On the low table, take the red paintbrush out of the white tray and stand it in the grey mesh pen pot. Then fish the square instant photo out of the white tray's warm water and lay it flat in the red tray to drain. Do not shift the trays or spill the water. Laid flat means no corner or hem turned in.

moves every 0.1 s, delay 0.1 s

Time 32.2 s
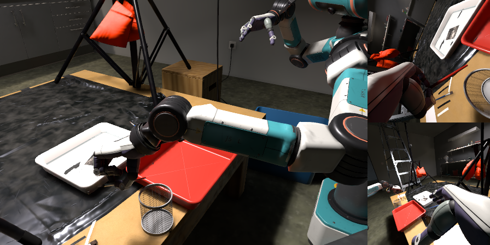C530 R574559511483564425403478502093t515490622i521603619m504605623r487605619l472601598e653594581 L464606360469589466582507444000t518462604i520444603m507468573r492471566l483470559e576573345

L505490500490504508500
L506491500490504507500
L507491500491503507500
L507491501491503507500
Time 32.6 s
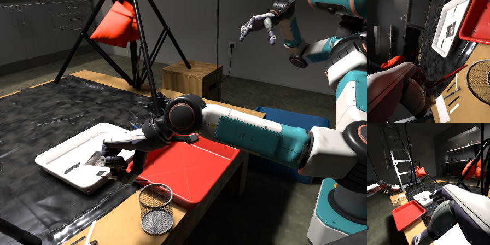C530 R574559511483564425403478502093t515490622i521603619m504605623r487605619l472601598e653594581 L466602360459580457579508439000t518462604i520444603m507468573r492471566l483470559e580575343

L506492501491504507500
L506492502491504507500
L507493502491503507500
L507493503490503507500
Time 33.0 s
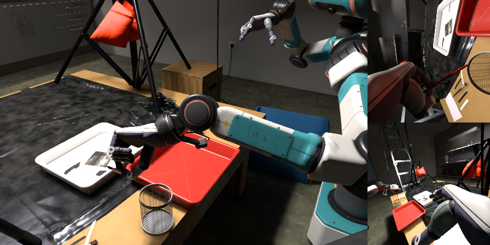C530 R574559510483564425403478502093t515490622i521603619m504605623r487605619l472601598e653594581 L468598360447568449574508434000t518462604i520444603m507468573r492471566l483470559e586579342

L507493504490504507500
L507493505491504508500
L507494505491504508500
L507496505491503507500
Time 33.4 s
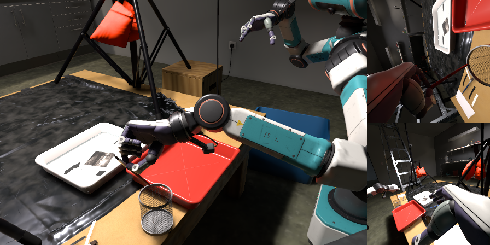C530 R574559511483564425403478502093t515490622i521603619m504605623r487605619l472601598e653594581 L471594362436552443569506428000t518462604i520444603m507468573r492471566l483470559e592584342

L507496505491503507500
L506496506492503507500
L506497506492503506500
L506499506493503505500
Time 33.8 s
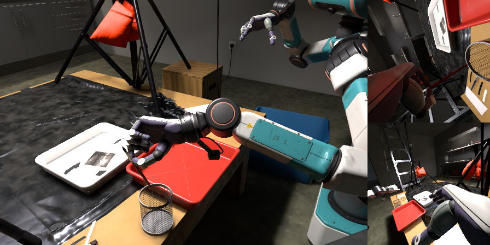C530 R574559511483564425403478502093t515490622i521603619m504605623r487605619l472601598e653594581 L474592364429537441565504424000t518462604i520444603m507468573r492471566l483470559e596587342

L506499505493503506500
L505499505493503506500
L505499505493503505500
L504499505494502505500
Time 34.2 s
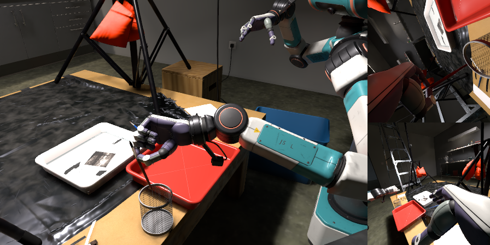C530 R574559511483564425403478502093t515490622i521603619m504605623r487605619l472601598e653594581 L476591367423524441561501421000t518462604i520444603m507468573r492471566l483470559e600591343

L504499504495502504500
L503500504496502503500
L503499503497501502500
L502500501498500502500
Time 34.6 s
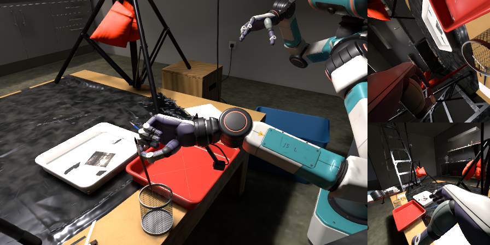C530 R574559511483564425403478502093t515490622i521603619m504605623r487605619l472601598e653594581 L477591368421517441559499420000t518462604i520444603m507468573r492471566l483470559e602594343

L501500500t500498499i501504497
hold
hold
L504506500
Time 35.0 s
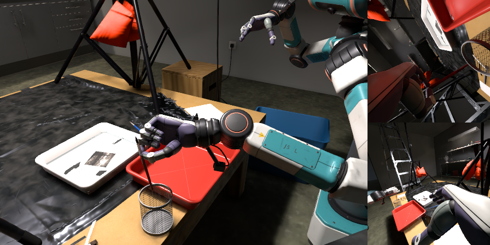C530 R574559511483564425403478502093t515490622i521603619m504605623r487605619l472601598e653594581 L477591368421515441560499420000t518463604i520444603m507468573r492471566l483470559e602595344

L507514499
L506519499
L504523499
L503526499
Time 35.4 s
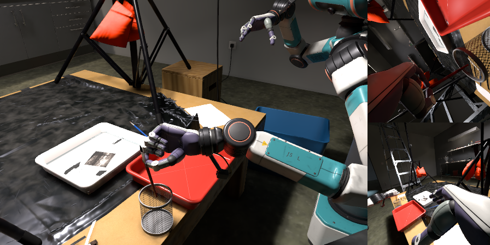C530 R574559511483564425403478502093t515490622i521603619m504605623r487605619l472601598e653594581 L479598368421515441560499420000t518463604i520444603m507468573r492471566l483470559e605598345

L503527499
L503526500
L502524500
L502520500
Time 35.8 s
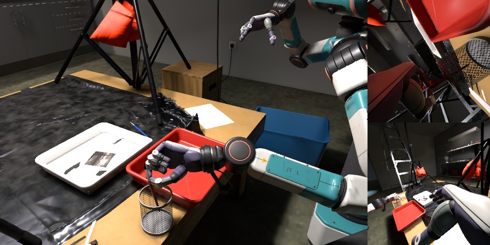C530 R574559511483564425403478502093t515490622i521603619m504605623r487605619l472601598e653594581 L481611368421515441560499420000t518463604i520444603m507468573r492471566l483470559e609607350

L502516500
L501512500
L501509500
L501504500
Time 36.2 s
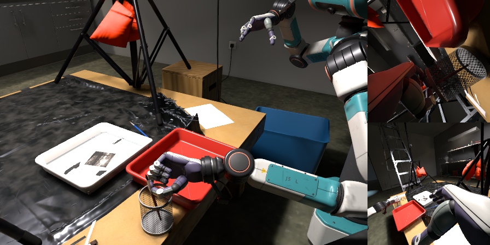C530 R574559511483564425403478502093t515490622i521603619m504605623r487605619l472601598e653594581 L481617368421515441560499420000t518463604i520444603m507468573r492471566l483470559e611611352

Lt501497498i500503499
hold
hold
Lt500498499i500502499r500500499
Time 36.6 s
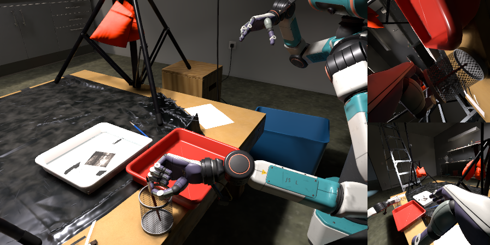C530 R574559511483564425403478502093t515490622i521603619m504605623r487605619l472601598e653594581 L481617368421515441560499420000t519462604i520445603m507468573r492471566l483470559e611611353

Lt499501500i500499500m500500501r500500501l500500501
Li500498500
Lt500502501
Lt500505502i499494502m500498504r500500503l500500505
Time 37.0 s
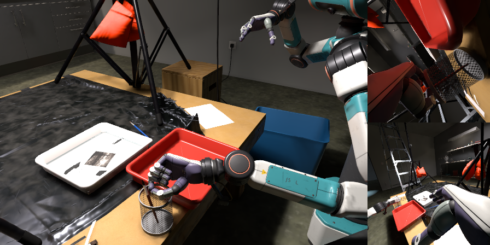C530 R574559511483564425403478502093t515490622i521603619m504605623r487605619l472601598e653594581 L481617368421515441560499420000t518463604i520444603m507468574r492471567l483470559e611611353

Lt500508500i499492502m500497509r499500503l500499505
Lt499508499i498489502m500497510r499500503
Lt499507500r499499503l500498508
Lt500504500m499499505r500499503
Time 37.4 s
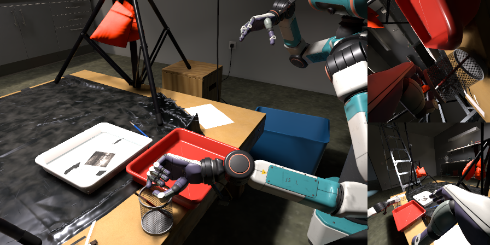C530 R574559511483564425403478502093t515490622i521603619m504605623r487605619l472601598e653594581 L481617368421515441560499420007t517471604i518433605m507465583r492471572l482469564e611611353

Lr500499503
Lm500499502r500499503
Lr500499503l500499502
hold
Lm500500501
hold
L503496502t499503500i499496500
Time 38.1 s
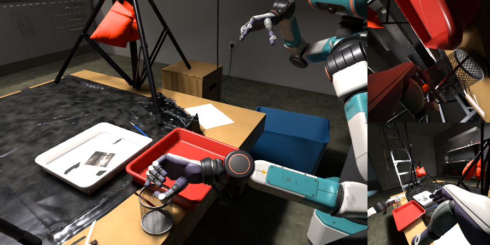C530 R574559511483564425403478502093t515490622i521603619m504605623r487605619l472601598e653594581 L481617368421515441560499420010t518473604i518432605m507464586r492469578l482468570e611611353

L509489507t499506501i499493500
L513480512t498509502i498490500
L512472516t498511505i498489505
L505466519t498512509i498489510
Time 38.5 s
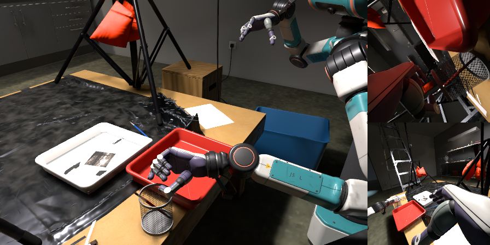C530 R574559511483564425403478502093t515490622i521603619m504605623r487605619l472601598e653594581 L485611372421515441560499420021t517480605i516424605m506464587r492469578l482467570e613609351

L495462524t499513513i499489514
L488468524503498499500t500511513i500489512e465486494
L485481521508494496500t500510508i501491506e462492499
L484492518512492494500t500509504i501493501
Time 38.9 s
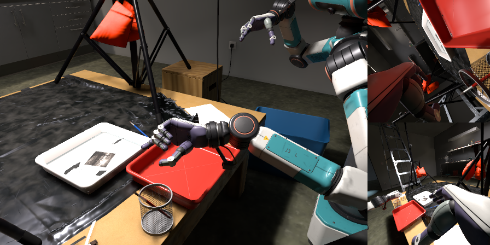C530 R574559511483564425403477502093t515490622i521603619m504605623r487605619l472601598e653594581 L483597382422519440562501421044t515495620i515409621m506464587r492469578l482467570e599604349

L483497517513491494500i500496499
L482499518514490494500
L480501520514490493500
L479501521514490493500
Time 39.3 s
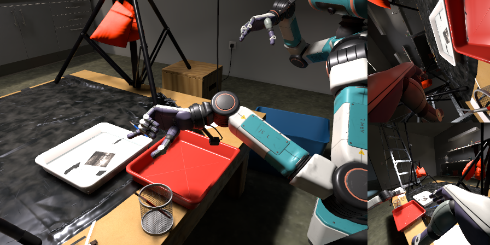C530 R574559511483564425403478503093t515490622i521603619m504605623r487605619l472601598e653594581 L476597390435539435573509432053t515502622i515404621m506464587r492469578l482467570e581602354

L479501520514490494500
L479502519514490494500
L479503519514490494500
L479503519514491494500
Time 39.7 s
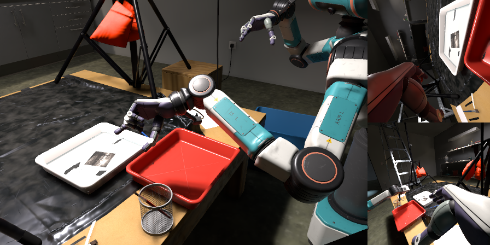C530 R574559511483564425403477503093t515490622i521603619m504605623r487605619l472601598e653593581 L467599399451558436584513448054t515502622i515404621m506464587r492469578l482467570e564598363

L479504519514491494500
L479506520515492494500
L479507521515495495500
L478509522515497495500
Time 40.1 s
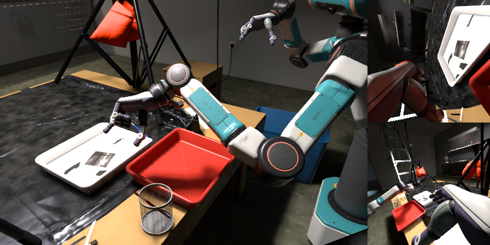C530 R574559511483564425403478503093t515490622i521603619m504605623r487605619l472601598e653593581 L458603408466576445592514463054t515502622i515404621m506464587r492469578l482467570e552601378

L478511522516498496500
L479513521516498496500
L479514520515498496500
L479514520515498496500
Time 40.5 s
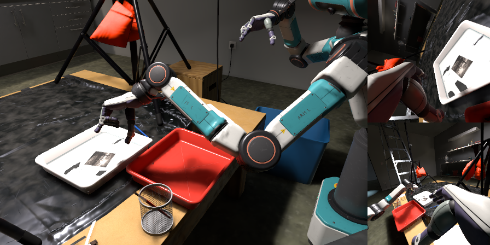C530 R574559511483564425403477503093t515490622i521603619m504605623r487605619l472601598e653593581 L449609419475590463594514470054t515502622i515404621m506464587r492469578l482467570e546603391

L479514520516498496500
L481514519516498496500
L483514516515498496500
L484515514513498496500
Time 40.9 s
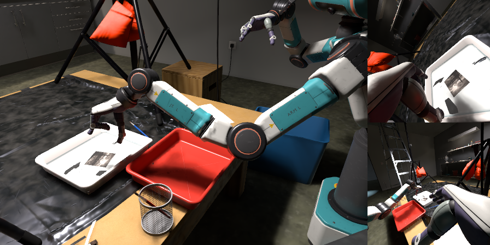C530 R574559511483564425403477503093t515490622i521603619m504605623r487605619l472601598e653593581 L441615427482597482596513475054t515502622i515404621m506464587r492469578l482467570e543602400

L484519514509499496500
L486523513506500496500
L488524511505501496500
L491520507504500496500
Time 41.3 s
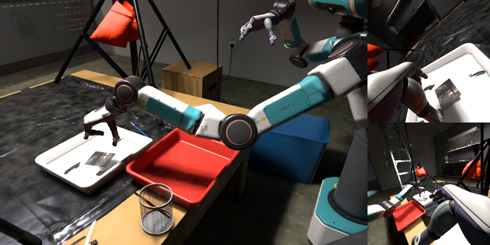C530 R574559511483564425403478503093t515490622i521603619m504605623r487605619l472601598e653594581 L435624434490599497597509479054t515502622i515404621m506464587r492469578l482467570e539600408

L494514505503500497500
L497508503
L499503501
L500500500500500500500
